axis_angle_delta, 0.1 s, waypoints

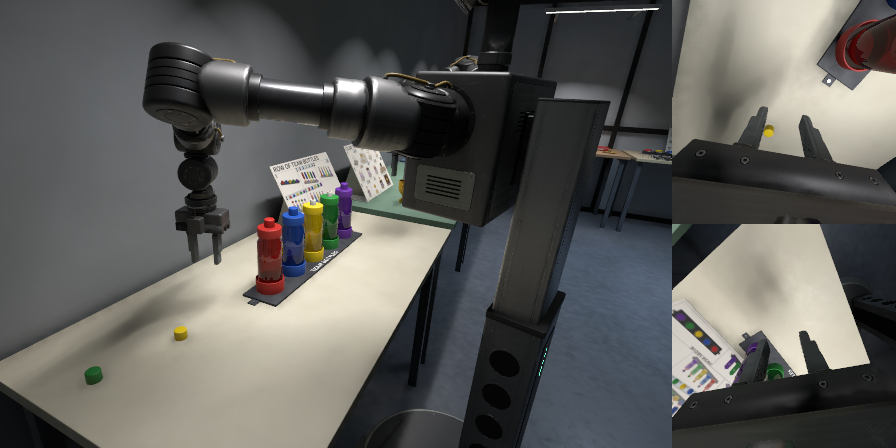R 428 -330 252, 0 0 -100, -100 9 0, 42. L 505 416 143, -1 0 -100, -84 -54 1, 45. Base. Camera -236 848 537, 59 -73 -34, -77 -64 4

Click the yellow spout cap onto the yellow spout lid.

right position: 0.0 0.0 0.0
left position: -4.2 8.9 -6.6; rotation: -0.04 0.00 -1.00 3.2
base: 0.0 0.0 0.0
